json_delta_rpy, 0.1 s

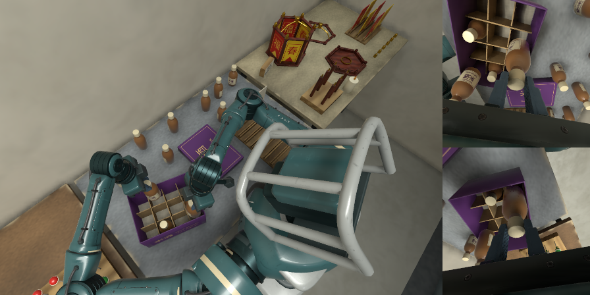R 276 124 252, 9 23 -97, -94 35 0, 26. L 428 194 251, -9 -22 -97, 94 -35 0, 26. Base. Camera 89 227 1008, 31 -36 -88, -71 -71 4

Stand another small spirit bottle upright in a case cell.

{"right": {"position": {"x": 0.2, "y": -0.2, "z": -14.1}, "grip": 0.00}, "left": {"position": {"x": 0.1, "y": 0.0, "z": -14.1}, "grip": 0.01}}
